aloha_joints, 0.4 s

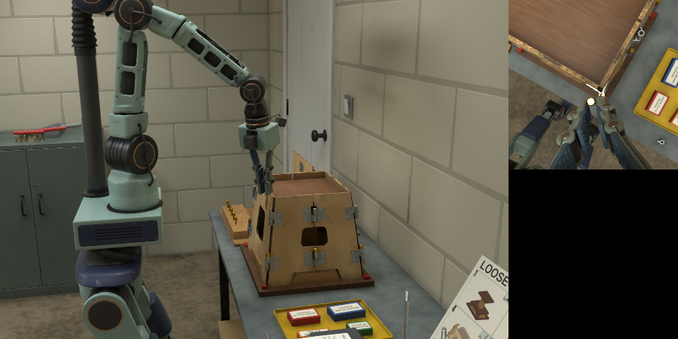R joints -42 1 -52 129 12 46 -62, 387 -20 309, 12 12 -99, 70 -71 0, 11. Torso joints 407. Base. Camera 115 -1492 742, 16 96 -25, 99 -17 -2
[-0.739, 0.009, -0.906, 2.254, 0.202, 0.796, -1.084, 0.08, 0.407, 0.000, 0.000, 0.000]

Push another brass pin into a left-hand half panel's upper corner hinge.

[-0.710, 0.073, -0.916, 2.211, 0.277, 0.825, -1.166, 0.00, 0.407, 0.000, 0.000, 0.000]
